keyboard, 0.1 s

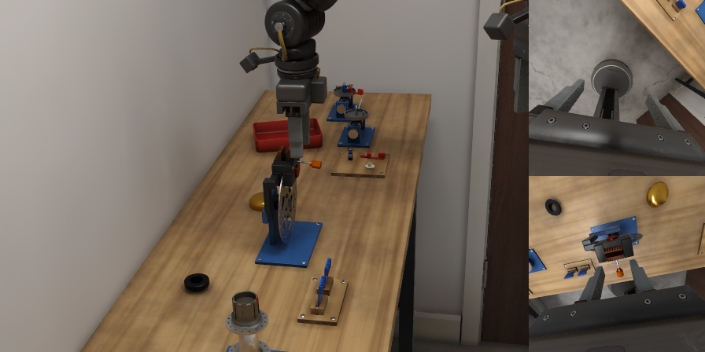R 28 525 1233, 0 100 0, 24 0 97, 46. L 332 390 954, 0 100 0, -19 0 98, 110. Camera 719, -2 43 90, 100 6 0

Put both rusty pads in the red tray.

R> a6 f3 w2
